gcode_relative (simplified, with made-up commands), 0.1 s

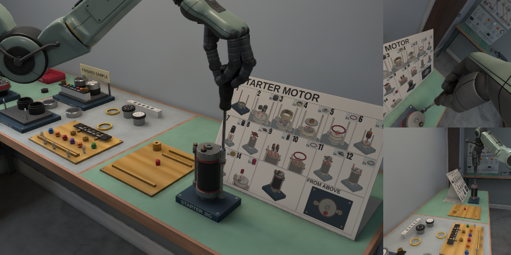R 741 103 330, 0 2 -100, 92 -39 0, 18, tips 18 47 149, 27 80 151, 4 89 151, -16 63 143. Base. Camera 764 -689 580, -10 90 -42, 99 11 -1

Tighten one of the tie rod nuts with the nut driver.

G91 G1 X2.0 Y0.1 Z0.3 A0.0 B0.1 C-7.9 S3.6
